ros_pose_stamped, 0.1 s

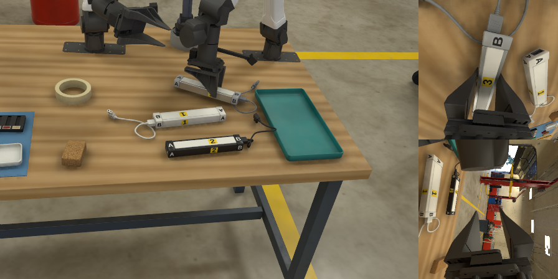R 376 -101 220, 68 72 -13, -9 26 96, 44. L 327 70 23, 17 -3 -99, 89 -43 16, 40. Camera 1529 -187 815, -77 16 -62, 12 99 12
right_pose: {position: {x: 0.3760, y: -0.1007, z: 0.2200}, orientation: {x: 0.189, y: 0.729, z: 0.576, w: 0.317}}
right_gripper: {position: 0.0440}
left_pose: {position: {x: 0.3270, y: 0.0699, z: 0.0226}, orientation: {x: 0.844, y: 0.530, z: 0.063, w: 0.055}}
left_gripper: {position: 0.0402}

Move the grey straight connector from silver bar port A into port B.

right_pose: {position: {x: 0.3760, y: -0.1006, z: 0.2201}, orientation: {x: 0.189, y: 0.729, z: 0.576, w: 0.318}}
left_pose: {position: {x: 0.3273, y: 0.0696, z: 0.0214}, orientation: {x: 0.844, y: 0.529, z: 0.065, w: 0.054}}
left_gripper: {position: 0.0302}
